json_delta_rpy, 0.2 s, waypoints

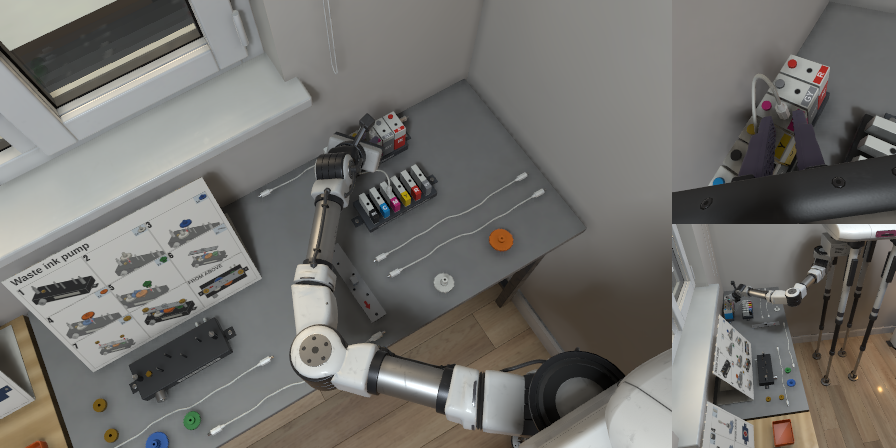R 893 -63 124, 46 -58 -67, -79 -62 0, 19. Base. Camera 309 246 1245, 37 -12 -92, -49 -87 -8

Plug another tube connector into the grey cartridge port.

{"arm": {"position": {"x": -32.5, "y": 47.1, "z": 12.4}, "rotation": {"roll": 7.7, "pitch": 5.4, "yaw": -5.0}}, "base": {"forward": 0.1, "left": -0.4, "turn_left": 0.0}}
